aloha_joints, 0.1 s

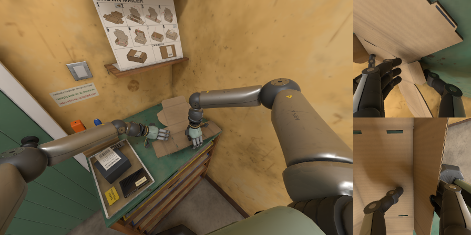R joints 98 38 -117 93 -69 6 -49, 546 -246 861, -2 -1 -100, -97 -23 2, 38, tips 0 -28 145, 23 28 147, 0 28 146, -23 28 146. L joints 76 22 -98 76 -27 6 6, 655 -85 872, 26 -71 -66, 77 56 -31, 46, tips 0 32 145, 23 -31 147, 0 -31 146, -23 -31 147. Torso joints 732. Base. Head -16 41. Camera 134 -23 1467, 73 -21 -66, -28 -96 0
[1.327, 0.384, -1.716, 1.326, -0.473, 0.105, 0.107, 0.36, 0.000, 0.032, 0.145, 0.023, -0.031, 0.147, 0.000, -0.031, 0.146, -0.023, -0.031, 0.147, 1.719, 0.658, -2.048, 1.621, -1.198, 0.112, -0.852, 0.30, 0.000, -0.028, 0.145, 0.023, 0.028, 0.147, 0.000, 0.028, 0.146, -0.023, 0.028, 0.146, 0.732, 0.000, 0.000, 0.000, -0.279, 0.714]

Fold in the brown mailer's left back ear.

[1.346, 0.386, -1.705, 1.367, -0.498, 0.085, 0.125, 0.36, 0.000, 0.032, 0.145, 0.023, -0.031, 0.147, 0.000, -0.031, 0.146, -0.023, -0.031, 0.147, 1.700, 0.637, -2.060, 1.586, -1.201, 0.129, -0.865, 0.38, 0.000, -0.038, 0.147, 0.023, 0.028, 0.147, 0.000, 0.028, 0.146, -0.023, 0.028, 0.146, 0.731, 0.000, 0.000, 0.000, -0.279, 0.715]
